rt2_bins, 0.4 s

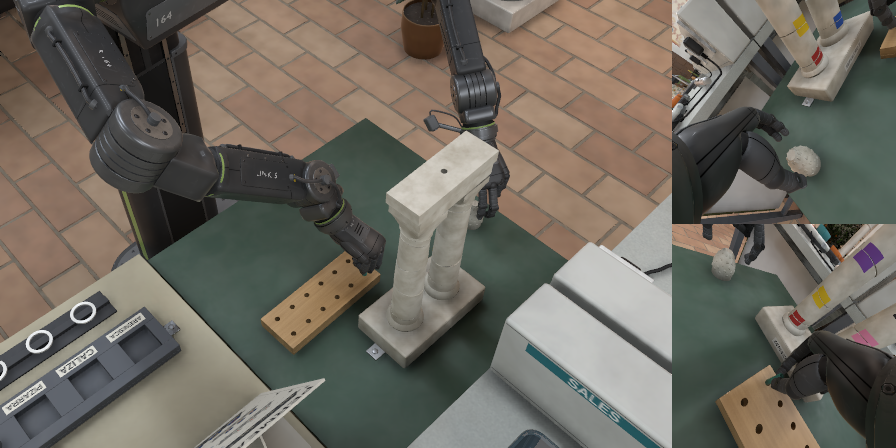R 546 -45 54, 0 0 -100, 95 33 0, 0, tips 13 31 104, 13 47 105, 5 37 58, -8 34 52, -17 33 47. L 613 192 66, 0 0 -100, -86 51 0, 56, tips 13 -5 105, 20 -73 106, 6 -74 105, -8 -34 55, -18 -33 50. Base. Camera 998 -637 1067, -42 48 -77, 76 66 0

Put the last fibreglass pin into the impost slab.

0 128 128 182 128 128 128 254 128 128 128 128 128 128 128 128 126 128 128 126 127 128 126 128 128 128 128 128 128 78 128 128 128 128 128 128 128 128 128 128 128 128 128 128 128 128 128 128
